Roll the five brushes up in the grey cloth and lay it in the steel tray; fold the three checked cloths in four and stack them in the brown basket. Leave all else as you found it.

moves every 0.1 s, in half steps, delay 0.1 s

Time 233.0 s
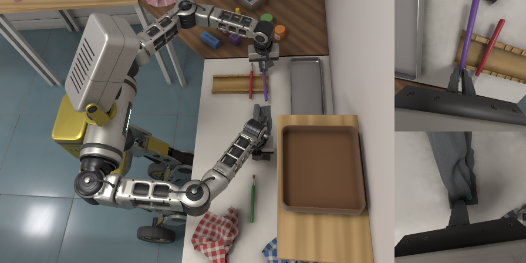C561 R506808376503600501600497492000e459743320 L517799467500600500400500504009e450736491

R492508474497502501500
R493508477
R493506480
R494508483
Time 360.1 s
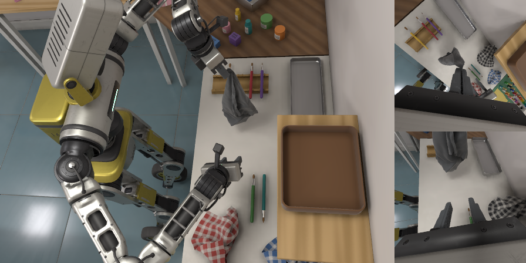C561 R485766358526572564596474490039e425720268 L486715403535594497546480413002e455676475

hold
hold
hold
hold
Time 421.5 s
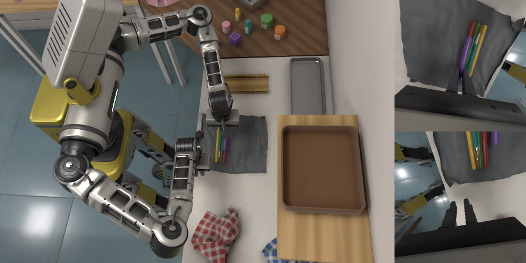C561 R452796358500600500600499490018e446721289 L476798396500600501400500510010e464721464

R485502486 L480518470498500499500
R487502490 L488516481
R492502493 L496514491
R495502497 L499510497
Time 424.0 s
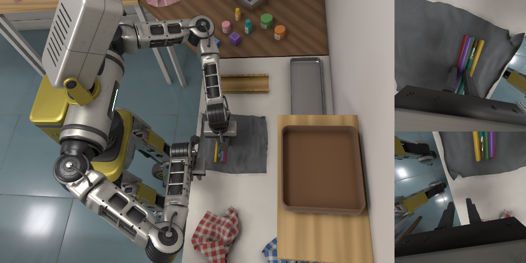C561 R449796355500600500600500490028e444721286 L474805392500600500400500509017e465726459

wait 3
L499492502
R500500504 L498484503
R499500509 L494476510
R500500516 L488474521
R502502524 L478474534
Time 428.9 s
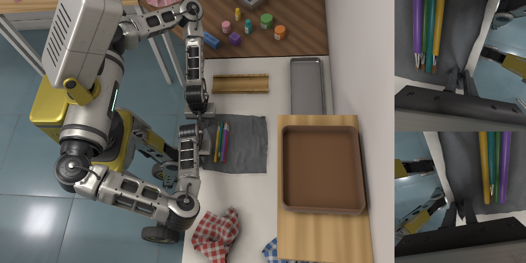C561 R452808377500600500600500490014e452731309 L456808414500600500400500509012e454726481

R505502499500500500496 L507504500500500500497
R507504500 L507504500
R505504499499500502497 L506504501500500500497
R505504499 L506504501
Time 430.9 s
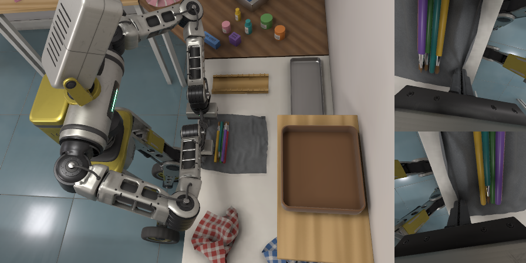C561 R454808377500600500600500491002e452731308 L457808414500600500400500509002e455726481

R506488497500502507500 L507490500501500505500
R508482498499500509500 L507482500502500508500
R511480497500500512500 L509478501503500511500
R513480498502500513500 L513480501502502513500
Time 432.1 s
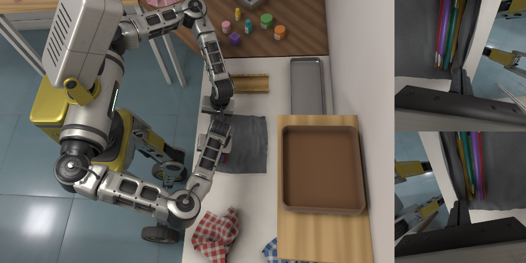C561 R463799376471596503595529490002e454727309 L466799413471596503405471509002e459721476

R521498496500500516500 L522500499502500517500
R523500497500500516500 L522500499502500517500
R520502498502500517500 L520502498503500518500
R518504497502500517500 L517504498503500518500
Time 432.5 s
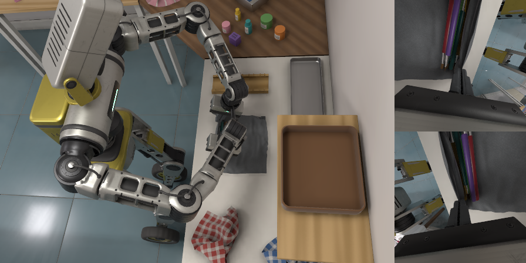C561 R467798376459591504591541491002e454729313 L471798413459591504409459509002e461722471

R517506498502500517500 L517508498502500517500e512504468
R514508499502500517500 L516508500503500515500e509506468
R514510499501500514500 L516508500503500515500
R513510498501500514500 L512510500501500514500
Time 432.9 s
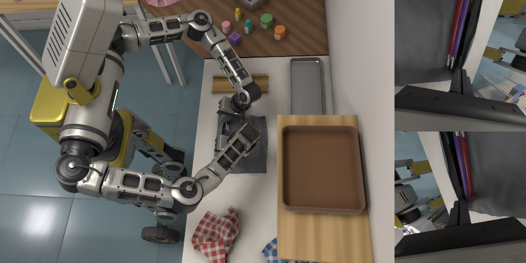C561 R471800375447585505584553491002e455731319 L474800413448585505415447508002e464724464

R511510497502500513500 L512510500502500513500
R510508499501500510500 L510510499503500511500
R508506498500500507500 L505506499500500507500
R504504500500500504500 L504504500500500504500
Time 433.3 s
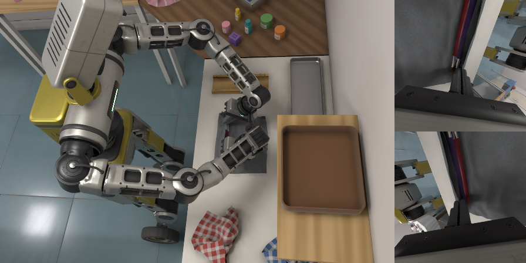C561 R473801375440580506579560492002e455733327 L477802412440580506421439507002e465728457

hold
R500502500499500502500
hold
hold
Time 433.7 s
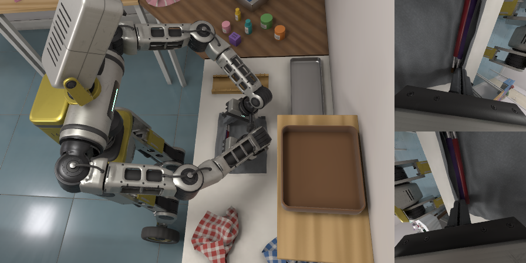C561 R474802375439579506578562492002e454734329 L477802412439579506422439507002e465728456

R501500498 L502500501
R503500499 L503500499
R505500499 L505500499
R507500500 L507500500
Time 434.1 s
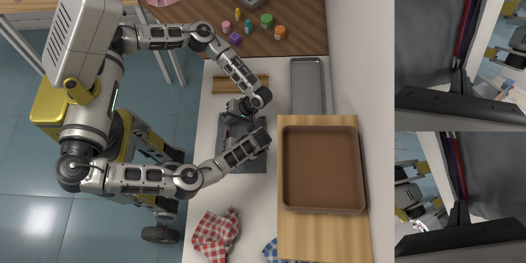C561 R474802375438579506578562492002e454734330 L477802412439579506421439507002e465728455

R507502500500498500500 L509500501
R507502500 L509502501
R508502498 L507502500
R508500498 L507500500
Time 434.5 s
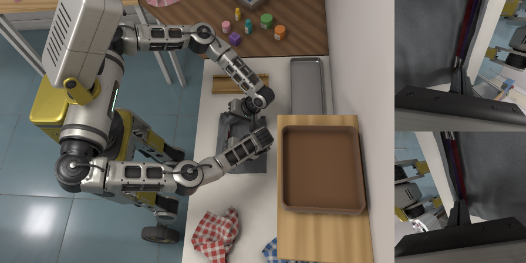C561 R476802375438579506578562492002e454733332 L479802412439579506422438507002e465729454

R504500500 L506500501
R504500500501500498500 L504500500
hold
hold
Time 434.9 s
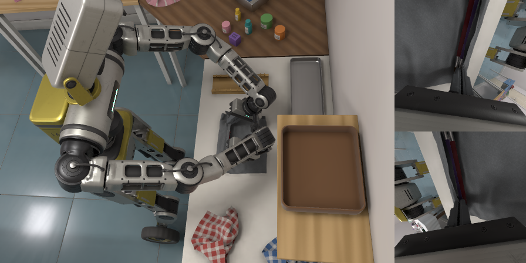C561 R477802375439579506579561493002e454733334 L480802412439579506421439507002e465729453

hold
R501502498 L502502501500502500500
R503502499499500497500 L504502500499502497500
R504504500 L504504500500500496500
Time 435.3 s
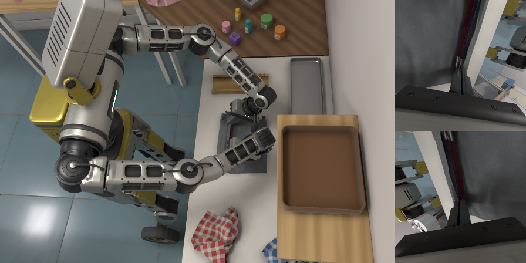C561 R477802375439579506579561493002e454733334 L481803412439579506421439508002e465729452

R505504499499500495500 L507504500500500496500
R505504499 L505502499500500496500
R505502499499500497500 L503502499500500496500
L502502501
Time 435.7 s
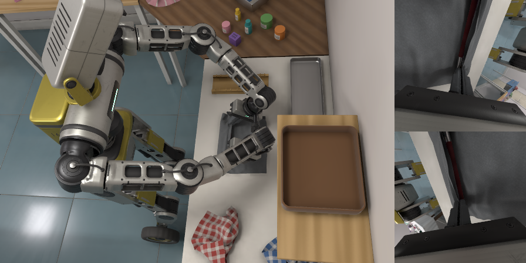C561 R478803374442581506581558492002e454733333 L482803412442581506419442508002e465729453

R500500500
hold
hold
R503500499499500497510 L503500499499500497510
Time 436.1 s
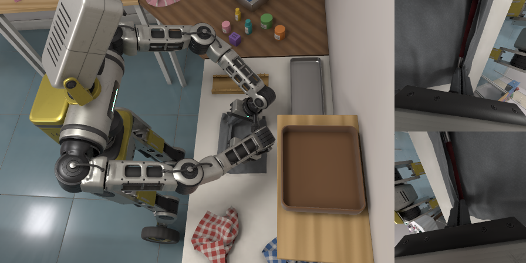C561 R478803374442581506581558492002e454733333 L482803412443582506419442508002e465728453

R505502499500500493516 L505500499499500495516
R510502499499500490500 L510502499498500492500
R514502499500500488500 L514502499499500490500
R517502498500500488500 L517502498498500487500
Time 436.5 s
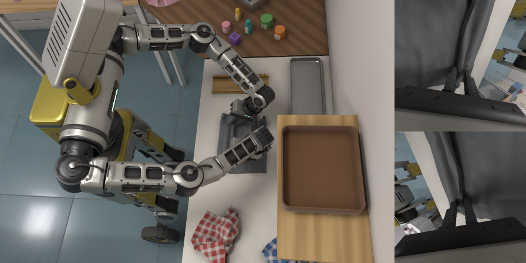C561 R480804374447585505584553492018e455733331 L484804412447584505416446508018e465728454

R519504499498500487500 L520504498498500487500
R519504499498498487500e505486496 L520504498498500487500
R519504499498500487500 L520504498498500487503
R520504498499500486500 L520502498498500487500
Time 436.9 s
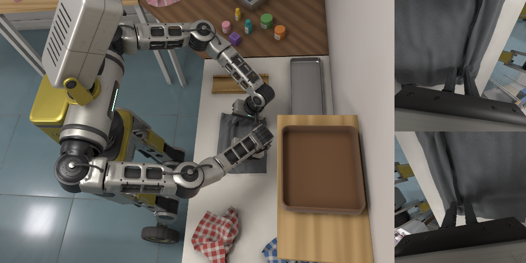C561 R485805374456590504589544491018e456730330 L488805411456590504411456509021e465727456

R520502498499500486500 L520502498499500486500e504484505
R523498497498500483500 L522498499498500483500e502482513
R524492498499500478500 L524492498499500478500
R525486496497500473500 L524486498497500473500
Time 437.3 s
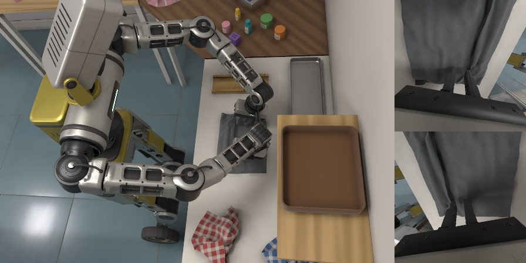C561 R489804374466594503594534491018e456729327 L493804411466594503407466510021e466725457

R528482496497500470503 L527484497497500470500
R532482498498500468500 L530482497496500467500
R533484499498500468503 L534484497496500467503
R539488497498500468500 L541488496498500468500
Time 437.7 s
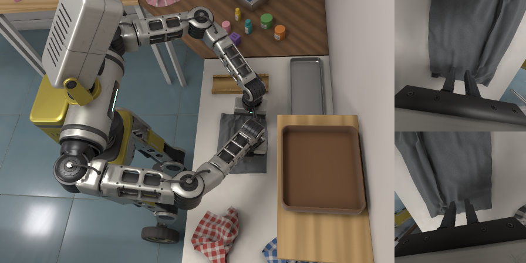C561 R495801373489599501599511491024e457724320 L499801410489599501401489510024e465720463

R547492495498500468503 L545492494497500470503
R549494496497500470500 L548494493497500470500
R544496496497500473500 L546496497497500470500e500492504
R534498497499500478500 L534496497497500477500e501490503
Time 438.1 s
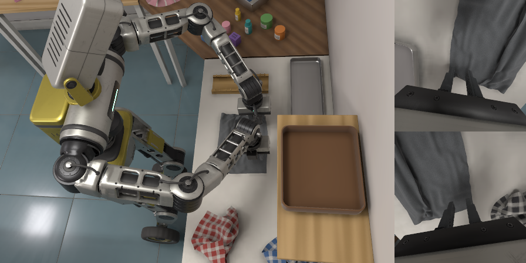C561 R505799372512599499599488491027e458721318 L509799409512599499401512510027e465718465

R523498497499500486500 L523498497498500487500
R510498499500500493500 L510500499500500493500
R503498499499500497500
R500500500 L500500500500500500500
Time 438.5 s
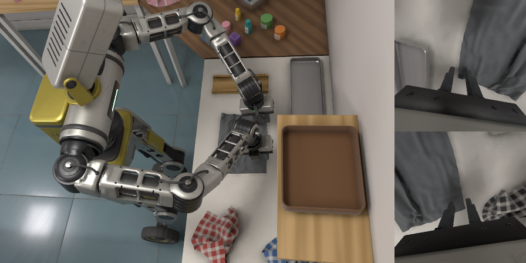C561 R509798372521598498597479491027e458721317 L513799409521598498403521510027e465717466

hold
hold
R500502500 L498502499
R500506500501500503500 L497506501501500503500
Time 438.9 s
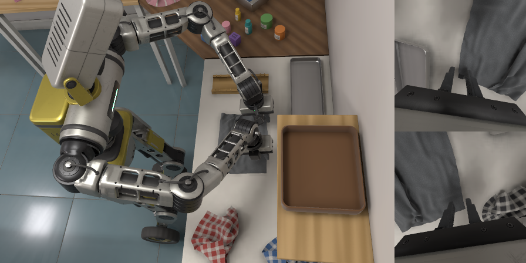C561 R509799372521598498597479491027e458721318 L513799409521598498403521510027e465717466

R500510500500500507500 L499510502500500507500
R500514500499500509500 L500514500501500510500
R500518500501500510500 L498518499501500510500
R500522500502500513500 L497520501503500511500
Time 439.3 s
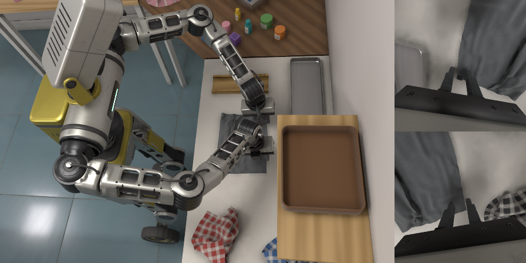C561 R509801372516599498598484491027e458722319 L513801409515599498402515510027e465719464

R500524500501500514500 L497522501502500513500
R497524501502500513500 L497522501501498514497
R498518499501500510500 L497518501500498512500
R498514499501500510500 L498514499502500508500
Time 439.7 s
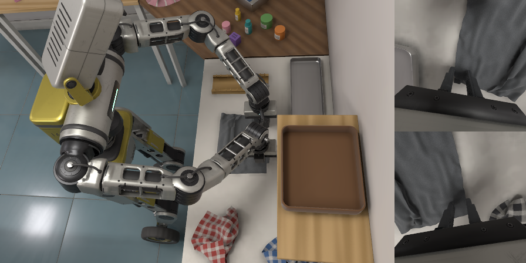C561 R509806372506600499599494491027e457726324 L512806409506600499401506509024e466722460

R500510500 L500512500501500505500
R500508500501500503500 L500506500500500504500
hold
L500500500
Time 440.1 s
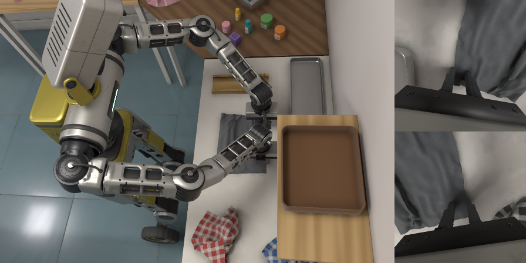C561 R509808371502600500600498491027e457728327 L512808409501600500400501509024e466724457

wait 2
L500502500
R500502500 L500504500
L500504500
R500502500 L500504500
R500504500
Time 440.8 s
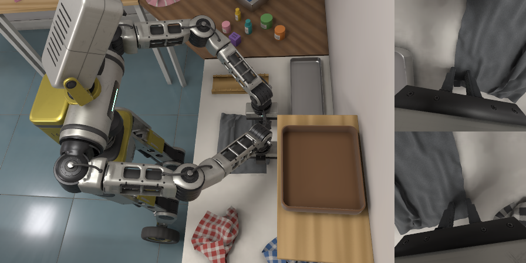C561 R509808371502600500600498491027e456728327 L512808409501600500400501509024e466724457

R497504501 L497506501
R495504501499500502495 L496506500500500500497
R495504501 L493504500
R496504500500500500496 L495506501500500500496
R496504500 L495506501
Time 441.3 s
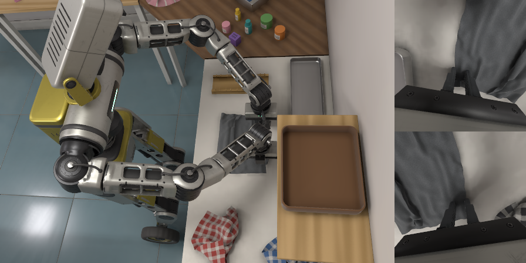C561 R508808372502600500600498491018e456728327 L511808409502600500400502510017e466724458

R496504500500500500496 L495506501500500500497
R493504500 L494506503
R493504500500500500496 L495506501502500501496
R494504499 L494506503
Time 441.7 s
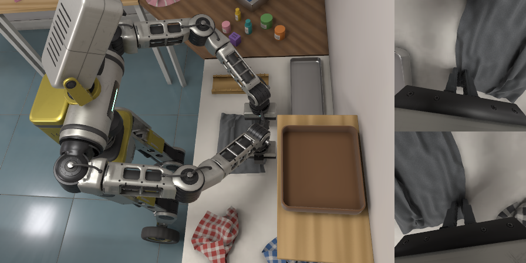C561 R507808372502600500600498491010e456728326 L510808409502600500400502510009e466724458

R496504500500500500497 L495506501500500500497
R496504500 L492506502
R496506500500500500497
hold
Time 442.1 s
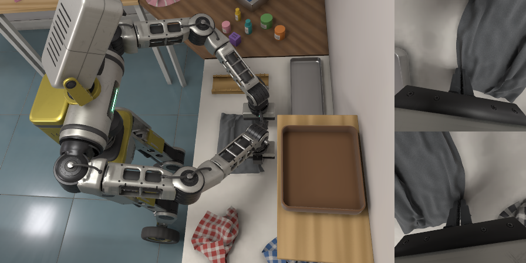C561 R506808372502600500600498491002e456728325 L509808409502600500400502510003e465724459

R497504501499500502505 L497508501
hold
R498506499500500500495 L497508501501500503495
hold
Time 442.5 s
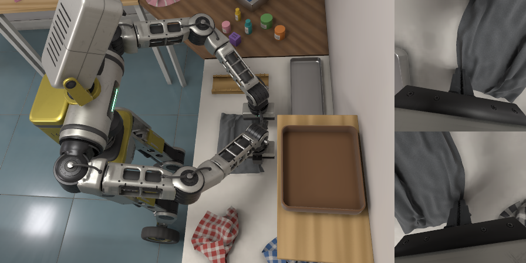C561 R506808372502600500600498491002e456728325 L509808409502600500400502510003e465724459

L497506501500500500500
hold
L497508501
hold
R498504499
hold
R500506500
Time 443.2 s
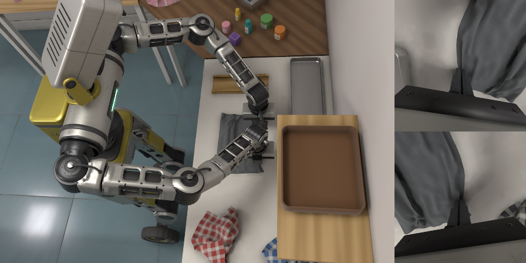C561 R506808372502600500600498491002e456728325 L509808409502600500400502510002e465724459

hold
hold
R497500501 L496502502
R496494500498500499500 L495496501500500500500
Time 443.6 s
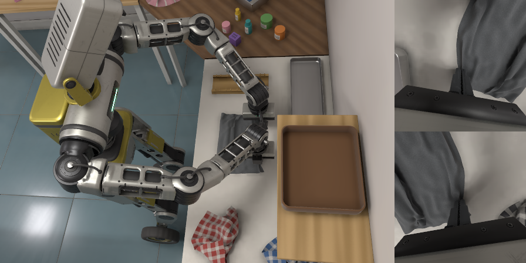C561 R506808372502600500600498490002e456728325 L509808409502600500400502510002e465724459

R493484500498500496500 L492486502500500496500
R490474501499500495500 L490474501500500493500
R486470501500500493500 L487468502499500495500
R483468502500502493500 L485468503500500496500
